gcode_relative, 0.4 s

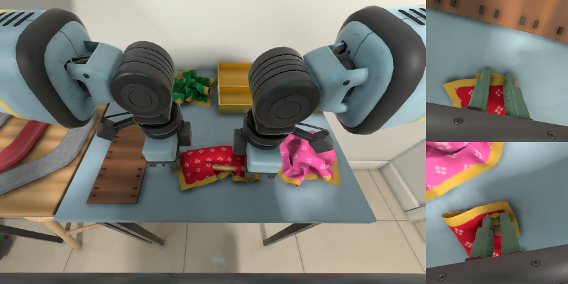R 423 -79 18, 1 0 -100, -100 6 -1, 11. L 444 85 14, 1 -1 -100, 100 0 1, 20. Base. Head 0 54. Camera 245 0 362, 58 0 -81, 0 -100 0

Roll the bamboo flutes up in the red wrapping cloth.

T1 G91 G1 X-0.3 Y-6.9 Z4.4 A0.0 B0.0 C0.0 S7.1
T2 G91 G1 X0.0 Y0.0 Z0.0 A0.0 B0.0 C0.0 S19.8
